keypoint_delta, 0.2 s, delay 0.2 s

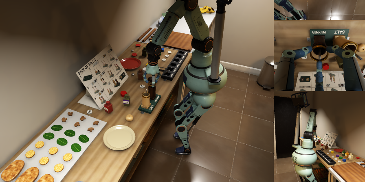R 95 944 1263, 0 100 -1, -83 -1 -56, 48, tips 0 -31 147, 26 15 146, -30 17 146. Base. Camera 1088, -1 63 78, 100 1 0

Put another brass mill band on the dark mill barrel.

R501504498488499493513500510t500511496i486493495m513493495 B500500500
